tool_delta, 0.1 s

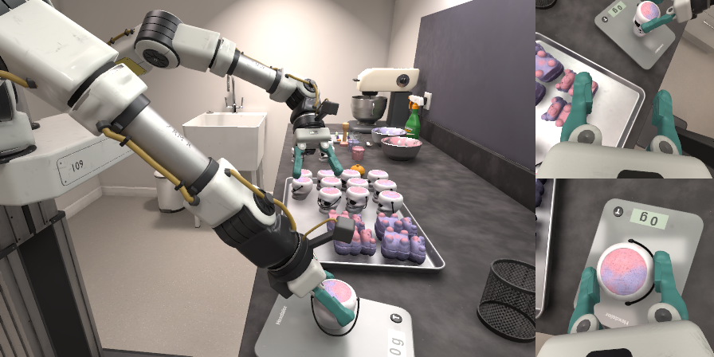R 94 328 361, 65 75 11, 16 0 -99, 63. L 100 216 590, 11 70 -70, -99 -1 -17, 72. Camera 412, 0 37 93, 100 1 0

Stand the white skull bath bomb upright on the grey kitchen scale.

R493502508500500500491 L499500499499499501500
